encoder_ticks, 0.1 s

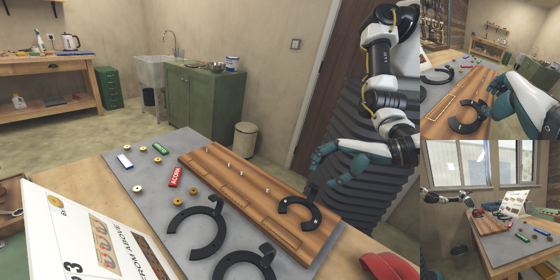R joints 41 4 48 -57 -105 126, 517 -427 142, 10 -50 -86, -63 -70 33, 35, tips 15 22 125, 21 72 125, 4 72 125, -12 73 122, -27 74 109. Torso joints 442. Base. Camera 947 -654 447, -86 -12 -50, -17 98 5
2513,2088,2597,1402,855,3477,35,15,22,125,21,72,125,4,72,125,-12,73,122,-27,74,109,442,0,0,2048

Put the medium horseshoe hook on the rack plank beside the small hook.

2515,2089,2592,1403,857,3479,35,15,22,125,21,71,125,4,72,125,-12,73,122,-27,74,109,442,2,-1,2047
